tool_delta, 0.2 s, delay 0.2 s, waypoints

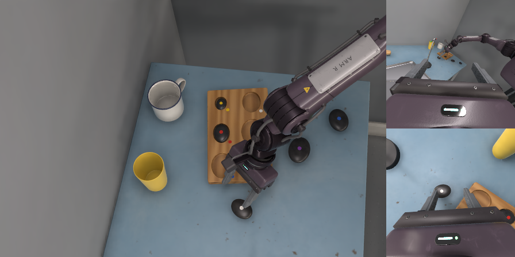R -30 1137 384, -37 88 -29, -62 -1 79, 64. L 241 869 -178, -39 7 92, 85 -35 39, 110. Camera 1196, -11 89 43, 99 12 0

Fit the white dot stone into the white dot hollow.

R506472515506500490500 L500500500500500500500
